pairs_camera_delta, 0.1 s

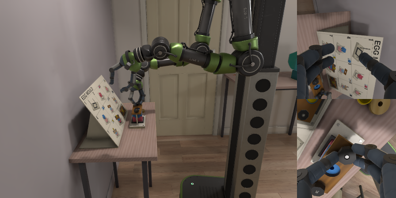R -69 24 1244, 6 93 35, 75 -27 60, 18, tips 0 -19 144, 12 16 145, -12 16 145. L -129 -59 852, -52 78 34, -84 -54 -3, 39, tips 0 29 146, 12 -27 147, -12 -27 147. Camera 1362, -4 -94 -35

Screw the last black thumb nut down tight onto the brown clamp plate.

R: position x=+1 y=-2 z=+0 rotation rx=+0.5 ry=+22.7 rz=+9.4 grip=-14 thumb thumb_x=+0 thumb_y=+11 thumb_z=-4 index index_x=+0 index_y=-8 index_z=-2 middle middle_x=+0 middle_y=-7 middle_z=-2 | L: position x=+1 y=+0 z=+0 grip=+1 thumb thumb_x=+0 thumb_y=+0 thumb_z=+0 index index_x=+0 index_y=+0 index_z=+0 middle middle_x=+0 middle_y=+0 middle_z=+0
